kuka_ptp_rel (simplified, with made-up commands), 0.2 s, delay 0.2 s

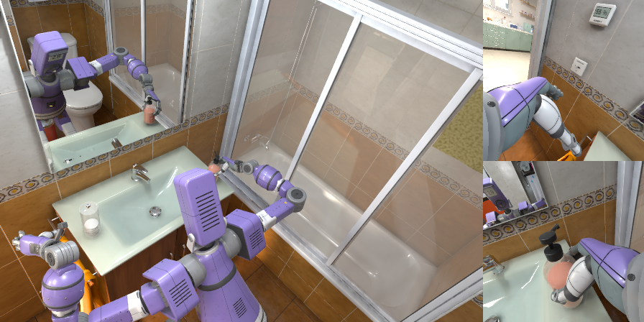R joints 90 108 -59 112 114 -28 44, 493 -409 995, 38 66 -65, 86 -50 0, 60, tips 14 9 124, 21 84 125, 4 85 125, -13 82 121. L joints 76 67 16 116 57 -100 88, 498 431 1159, 68 -39 -62, -50 -87 0, 96, tips 15 12 123, 21 -106 124, 4 -106 125, -13 -107 122. Torso joints 313. Camera -294 523 2209, 41 -62 -67, -70 -69 20

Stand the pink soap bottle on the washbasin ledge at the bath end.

R: PTP_REL {A1 0.08, A2 0.01, A3 -1.05, A4 0.05, A5 0.41, A6 0.81, A7 -0.88}
R: GRIP(45.1)
